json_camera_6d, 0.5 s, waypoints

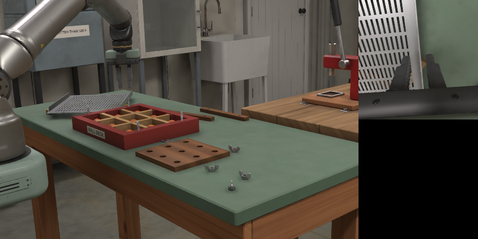R -188 -120 1738, 5 97 24, 100 -3 -6, 22. Base. Camera 369, -5 -97 -24
{"arm": {"position": [-0.188, -0.120, 1.738], "rotation": [0.054, -0.241, 0.969, 0.997, -0.033, -0.064], "gripper": 0.022}, "base": [0.000, 0.000, 0.000]}

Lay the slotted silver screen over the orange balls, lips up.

{"arm": {"position": [-0.182, -0.076, 1.749], "rotation": [0.054, -0.240, 0.969, 0.997, -0.033, -0.064], "gripper": 0.022}, "base": [0.000, 0.000, 0.000]}
